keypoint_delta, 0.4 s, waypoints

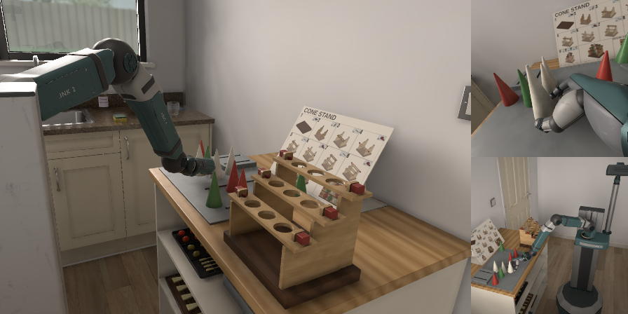R -114 429 1150, -24 57 78, 96 0 29, 29, tips 15 16 124, 15 77 125, 7 44 72. Base. Camera 473, 1 31 95, 100 -4 0

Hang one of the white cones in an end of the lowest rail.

R500398501504500501495500498t500501500i500499500m500500500 B500500500
